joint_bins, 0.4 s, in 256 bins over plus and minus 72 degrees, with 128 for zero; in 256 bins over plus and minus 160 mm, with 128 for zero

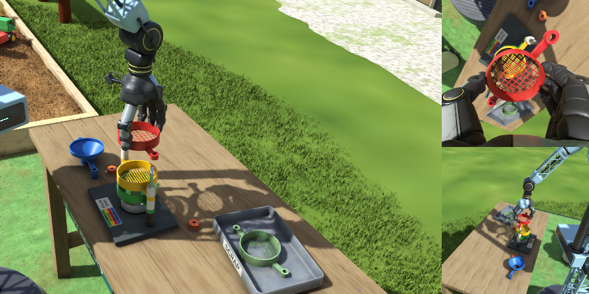R joints -20 30 39 123 -31 37 -21, 383 424 1020, 0 1 -100, -20 98 1, 108, tips 0 -67 176, 30 58 178, 0 64 178, -30 57 178. Torso joints 584. Base. Camera 1096 -392 1652, -41 75 -52, 83 54 12

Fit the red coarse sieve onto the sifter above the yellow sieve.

129 127 124 131 126 122 131 156 128 128 128 128 128 128 128 128 128 128 128 128 128 128 128 128
